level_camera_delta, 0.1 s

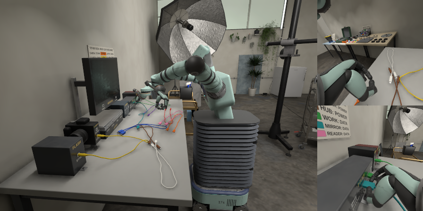R -217 376 1420, -66 74 12, 17 -1 99, 4, tips 12 30 90, 15 55 92, 6 38 53. L -3 281 896, -33 87 -37, -75 -1 66, 0, tips 14 -32 90, 15 -47 92, 5 -36 63. Base. Camera 423, -1 27 96, 100 2 0

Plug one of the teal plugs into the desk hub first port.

R496502501500499500496t502507496i501493497m500500500 L498501500500500500501t500500500i500500500m500500500 B500500500
